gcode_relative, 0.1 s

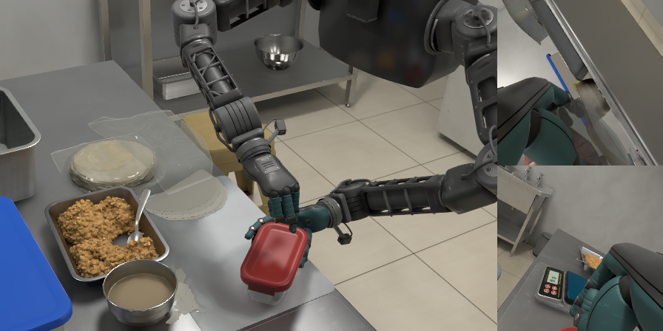R 535 224 162, 3 40 -92, 30 87 39, 0, tips 21 44 80, 17 48 124, 6 44 75, -10 40 67. L 509 186 55, 87 49 -7, -49 87 -1, 73, tips 18 -8 127, 25 -96 126, 2 -97 130, -13 -116 119. Camera 1280 856 918, -59 -60 -54, -73 68 5

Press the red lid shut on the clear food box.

T1 G91 G1 X-5.5 Y-21.5 Z3.1 A-0.2 B-0.1 C-1.3 S0.0
T2 G91 G1 X0.4 Y-8.6 Z-0.8 A0.2 B-0.1 C0.0 S57.7
